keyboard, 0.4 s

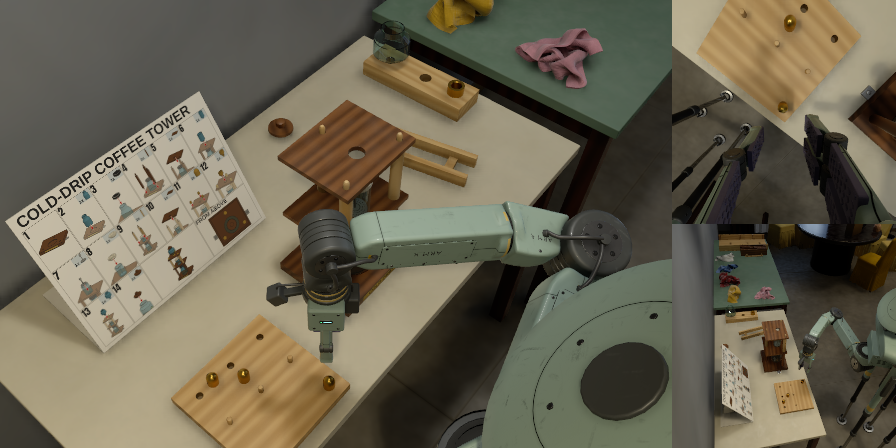R -12 976 545, -1 100 -1, 1 1 100, 43. Base. Camera 1156, 0 78 62, 100 0 0

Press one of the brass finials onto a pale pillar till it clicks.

> d2 f82 s2 q16
